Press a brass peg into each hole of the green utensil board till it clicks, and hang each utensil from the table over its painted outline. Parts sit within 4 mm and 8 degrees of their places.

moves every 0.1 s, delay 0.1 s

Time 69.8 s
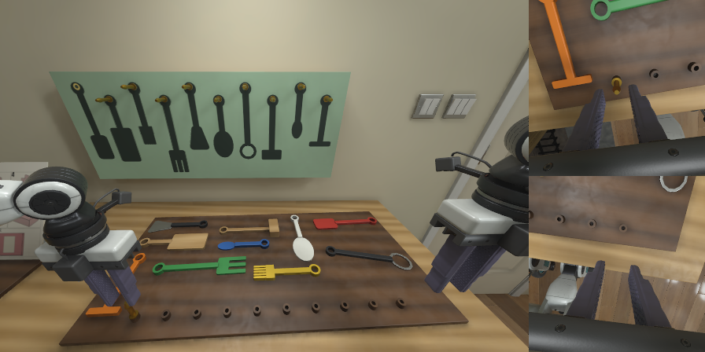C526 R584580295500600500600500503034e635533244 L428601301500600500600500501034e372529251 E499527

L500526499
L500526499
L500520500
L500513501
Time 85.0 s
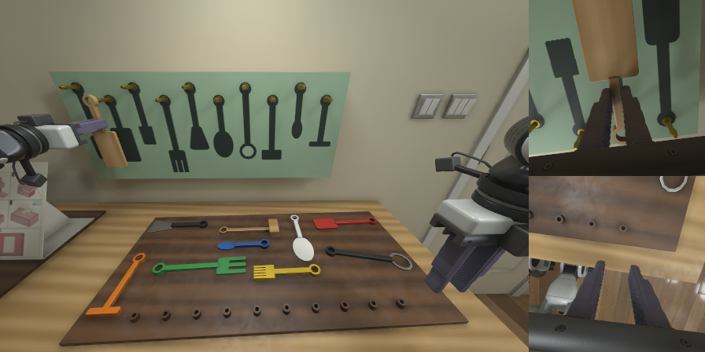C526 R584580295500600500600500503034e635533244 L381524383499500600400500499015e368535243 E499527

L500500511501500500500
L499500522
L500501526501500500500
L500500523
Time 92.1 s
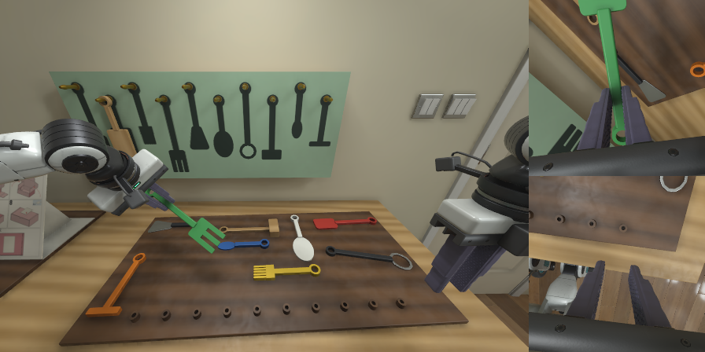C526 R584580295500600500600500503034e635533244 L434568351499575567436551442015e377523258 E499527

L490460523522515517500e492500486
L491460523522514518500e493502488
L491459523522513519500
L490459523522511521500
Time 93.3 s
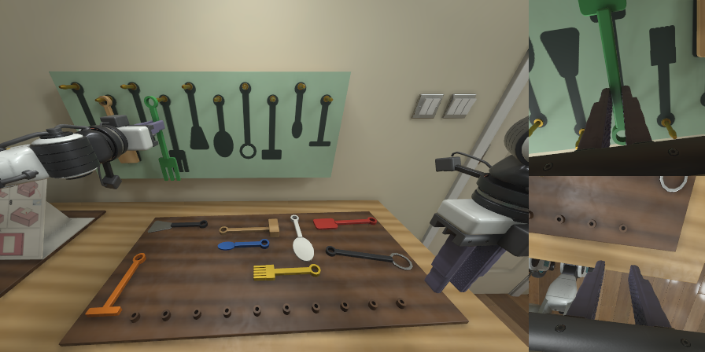C526 R584580295500600500600500503034e635533244 L424524383500500600400500500015e376526257 E499527

hold
hold
hold
L500500511502500500500
L500500522
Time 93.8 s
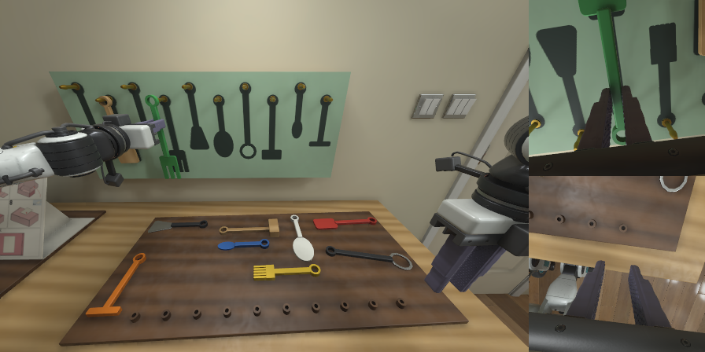C526 R584580295500600500600500503034e635533244 L424524384499500600400500499015e377526258 E499527

L501501525501500500500
L501500522501500500500
L499501516
L499504510
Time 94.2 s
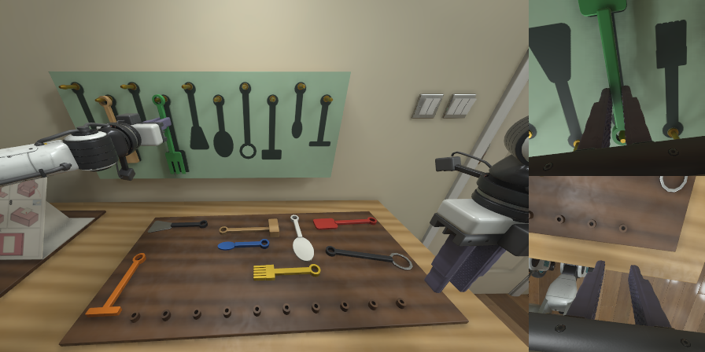C526 R584580295500600500600500503034e635533244 L424524395500498600400500500015e382526266 E499527

L500503505
hold
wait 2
L500500500500500500519
hold
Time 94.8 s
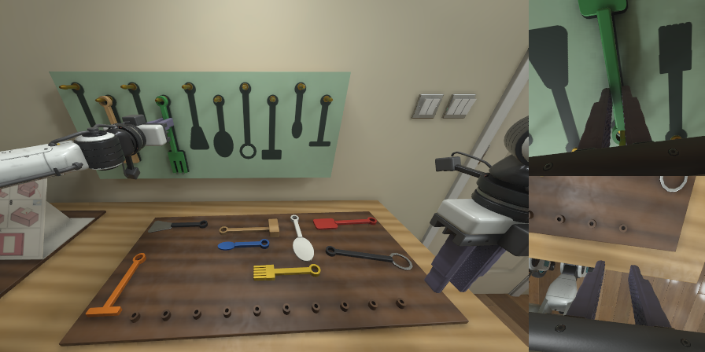C526 R584580295500600500600500503034e635533244 L424525397500498600400500500015e382527267 E499527

hold
hold
hold
hold
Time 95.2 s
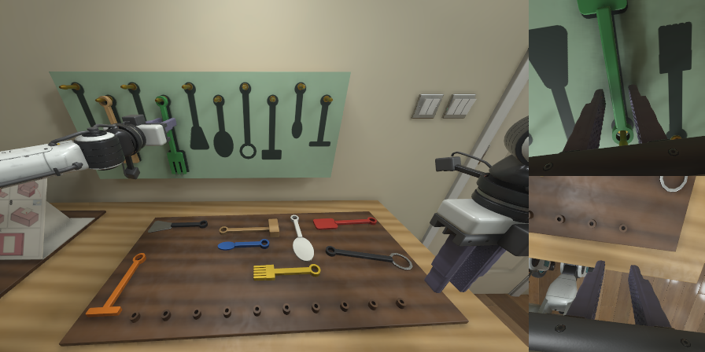C526 R584580295500600500600500503034e635533244 L424525397500497600400500500034e382527267 E499527

R498499505500502500500 L500500493
R495498513500506499500 L500500480
R492499518500510498500 L499504468497500500500
R492503518500514498500 L499511459493500500500
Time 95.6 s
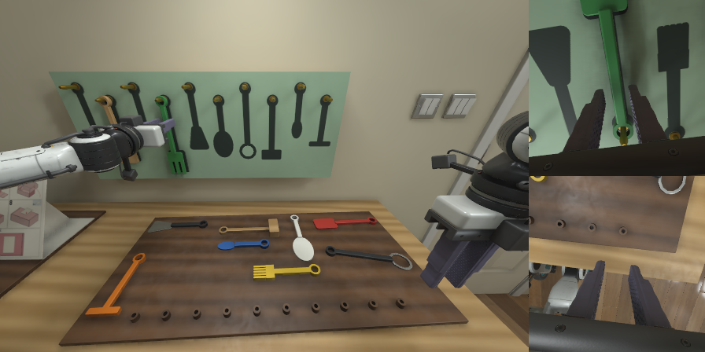C526 R583580298501600500600499499034e634532247 L424525392500498600400500500034e380527264 E499527

R493505518500517498500 L498517458489500500500
R494505517500519497500 L498520463484500500500
R494506517501519497500 L499521467481500500500e493488479
R494507517501518497500 L499521468481500500500
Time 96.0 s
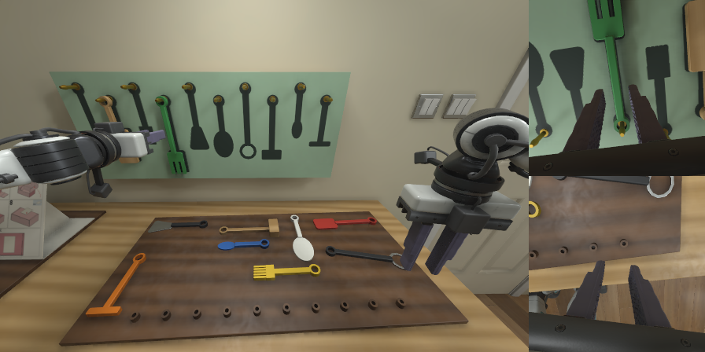C526 R579582307505600499595495470034e629529258 L423533373499517599400500499034e373524250 E499527

R494507516501517497500 L499521468481500500500
R494506516502518497500 L498523468481500500500
R494506516502518497500e489495514 L499522468481500499500
R494507516502518498500e488495514 L499521467481500499500
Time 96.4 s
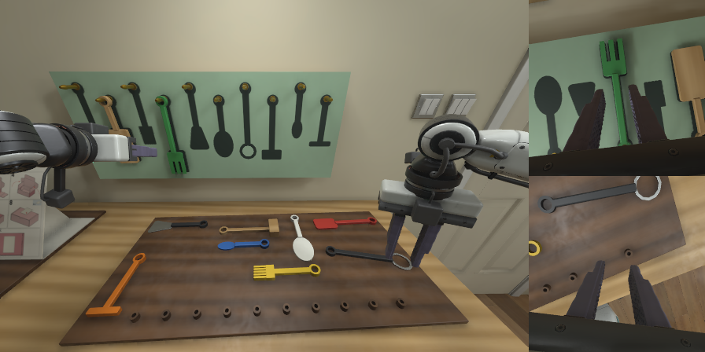C526 R577584313509600498585492448034e625529263 L422541361499541591400500499034e371523245 E499527

R494507516502518498500 L499521468481500500500
R494507516502518497500 L499522468482500500500
R494508516502517497500 L499521467482500500500
R494508516502517497500 L498521466481500500500
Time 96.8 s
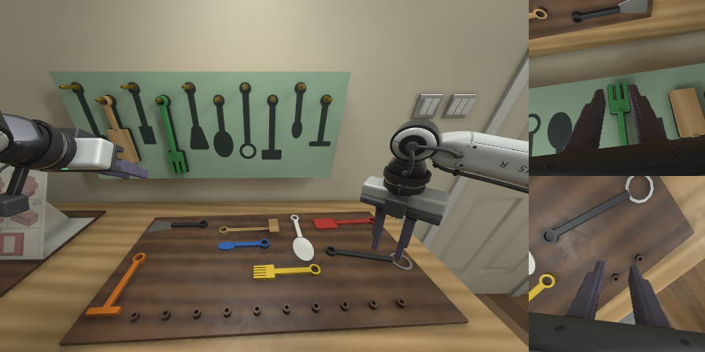C526 R574587321512599498567490426034e619527270 L422550346500564577400500500034e370522242 E499527

R494508516503518497500 L498521466481500500500e501494498
R494508516503518497500 L498520467481500500500
R495509515503517497500 L499520467481500500500
R495509515503517497500 L499520466481499500500
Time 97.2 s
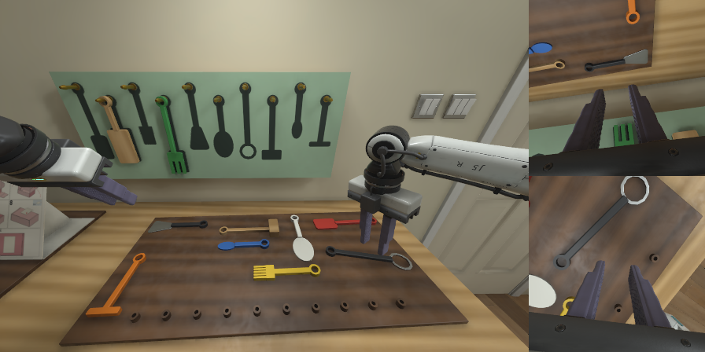C526 R572591328516599497544490411034e613528276 L421560331500583556400500500034e370521241 E499527

R495509515503518497500 L498520466482499499500
R495509515504518497500 L498519466482500499500
R495510515504517496500 L498519466481500500500
R495511515504517496500 L498518466481500500500e502497503
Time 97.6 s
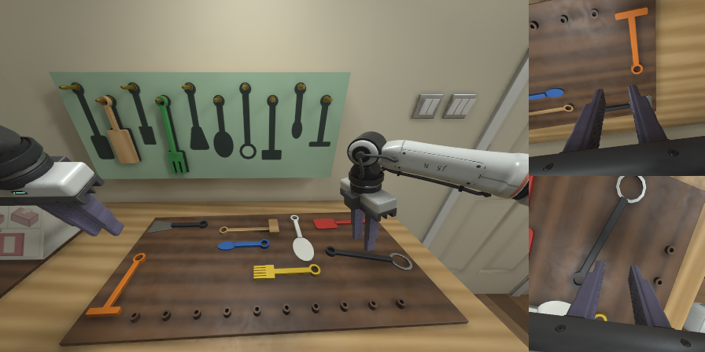C526 R569596335521598496514493401034e605529283 L420569314500596527400500499034e370522242 E499527

R496513514504517497500 L498519465483500500500e500500499
R497514514504517497500 L498520463485500500500e497506496
R498514512504513497500 L498517468489500500500e496508494
R499515508502508499500 L499512479494500500500
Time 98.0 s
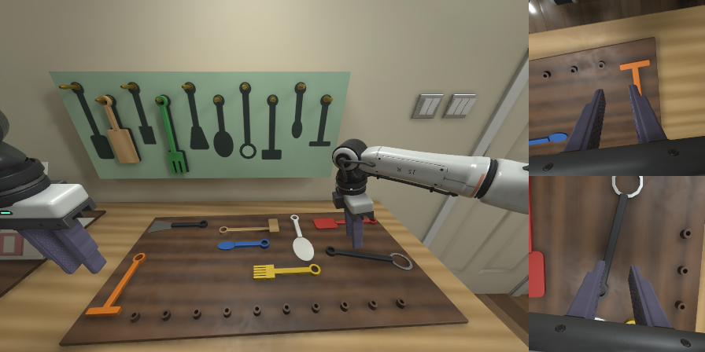C526 R568601342525597495487498401034e598531288 L419578298500600503400500499034e369523240 E499527

R501512504501504500500 L500506489
R501506502
hold
L500500500
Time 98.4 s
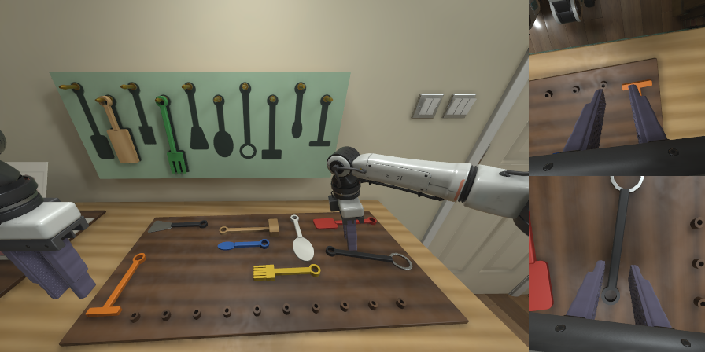C526 R568606343525597495482500402034e598533288 L419580294500600500400500499034e369525239 E499527

hold
R502504500
R504513501
R506520501
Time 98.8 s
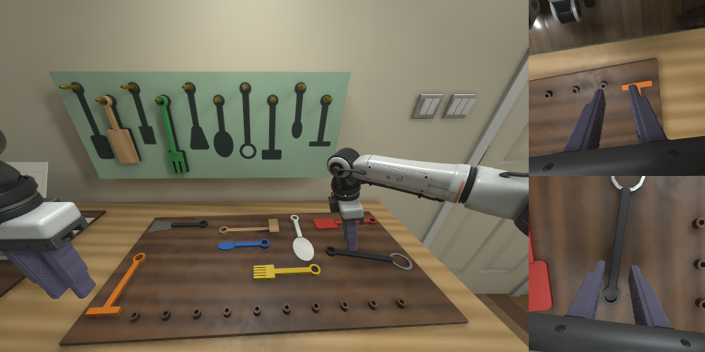C526 R568607343525597495482500402034e598533288 L419580294500600500400500499034e369525239 E499527

R506522500
R505520500
R504514500
R502509499500499500466e500499500
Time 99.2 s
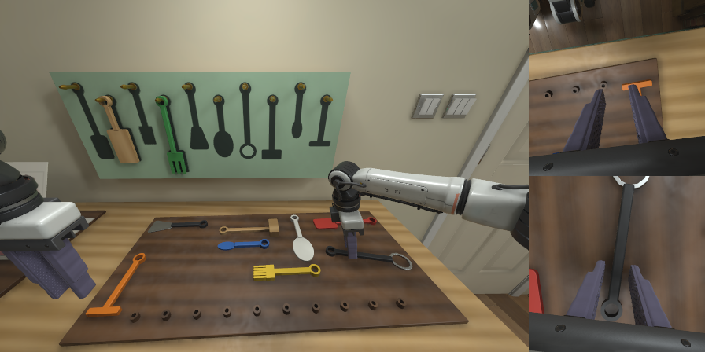C526 R571616343525597495482500402034e599538288 L419580294500600500400500499034e369525239 E499527

R501504499e500498500
hold
R500500500
hold
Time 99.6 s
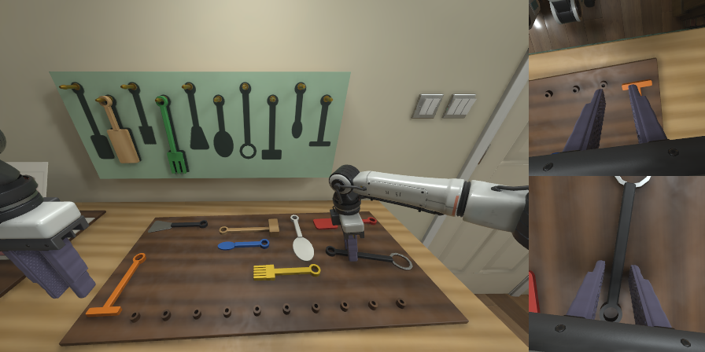C526 R571618343525597495483500401016e599538288 L419580294500600500400500499034e369525239 E499527

hold
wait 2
R500489500
R499477500501500500500
R494466502503502500500
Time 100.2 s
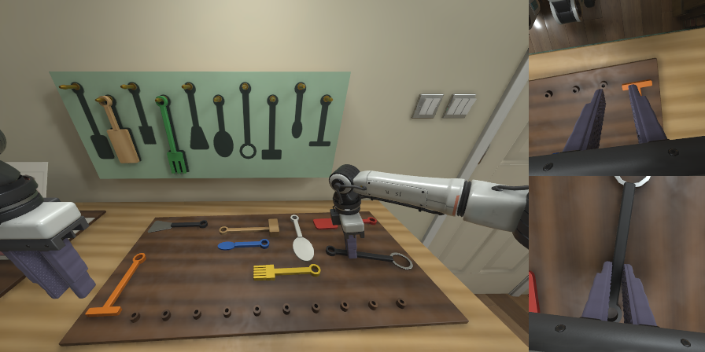C526 R571616343525597495483500401015e599537288 L419580294500600500400500499034e369525239 E499527

R488459504505504500500
R478454508512509501500
R469452512520514502500
R463452514524517504500
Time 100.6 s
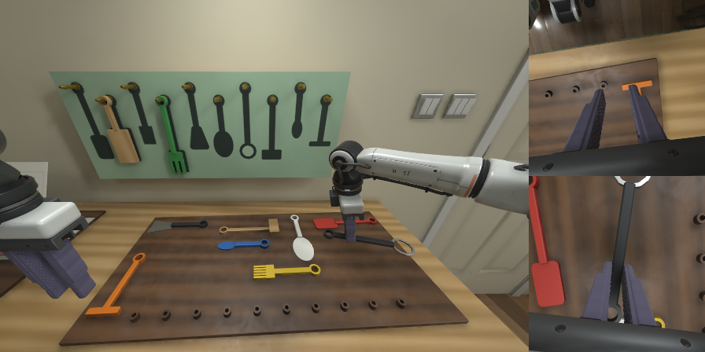C526 R566599345524597504476510404015e599529287 L419580294500600500400500499034e369525239 E499527

R460453515525518507500
R460454515525518509500
R459454516525517510500
R457455516525516512500e484480500
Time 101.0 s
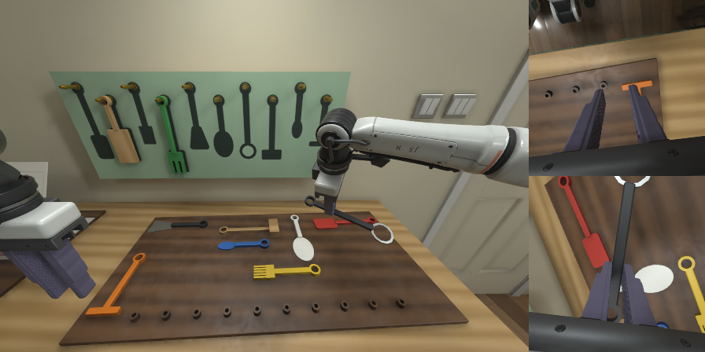C526 R546575353520590537446542427015e594518286 L419580294500600500400500499034e369525239 E499527

R457455516525516514500
R457455517525515516500
R456455517524513517500
R456455517524512519500
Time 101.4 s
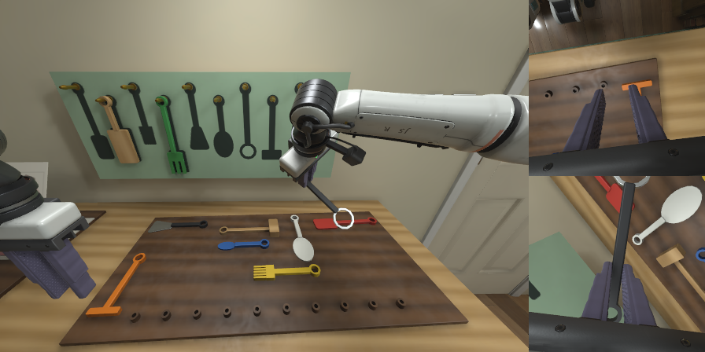C526 R527555360514575565422549461015e585511287 L419580294500600500400500499034e369525239 E499527

R456455517523511521500
R456455518523509522500
R457455519522507522500
R456456521522505523500
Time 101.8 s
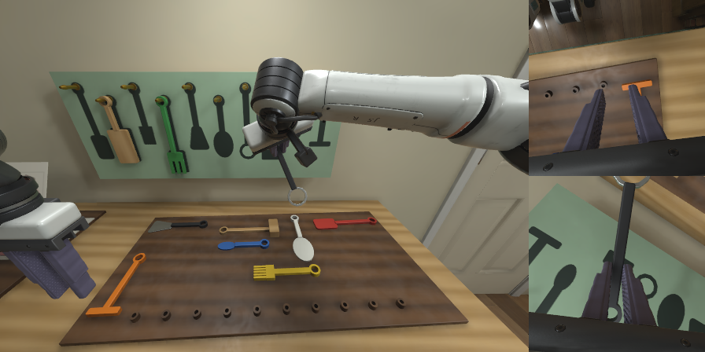C526 R508535368506551586405530489015e573508288 L419580294500600500400500499034e369525239 E499527

R458458523520504522500
R465465524515503517500
R473473524509501511500
R485484519505500505500
